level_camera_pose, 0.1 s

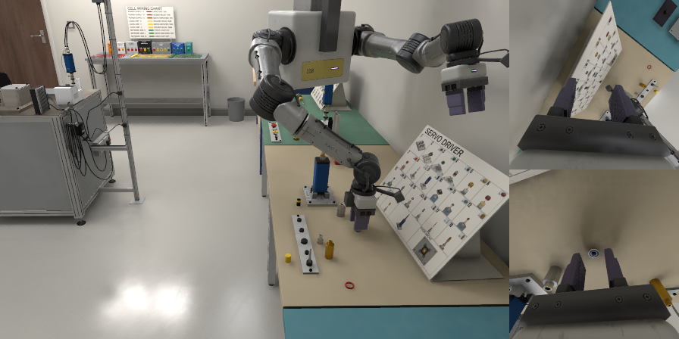R 311 599 919, 0 100 0, 1 0 -100, 34. L 523 245 880, 15 93 -32, -92 2 -40, 55. Base. Camera 633, 0 42 91, 100 0 0
R578650480500600500501500400034 L631561470515593468408502460055 B500500500

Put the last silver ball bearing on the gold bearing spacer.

R578653480
